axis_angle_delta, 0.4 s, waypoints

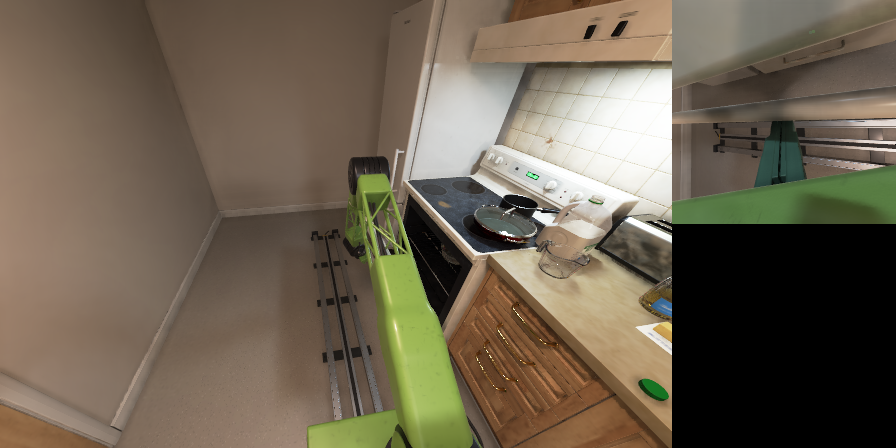R 947 -152 637, 37 -48 -79, -93 -19 -32, 0. Base. Head -9 35. Camera 27 181 1566, 81 -12 -58, -15 -99 0

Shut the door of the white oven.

position: -0.1 -6.7 5.1; rotation: 0.81 0.56 -0.19 1.1
base: 0.0 0.0 0.0
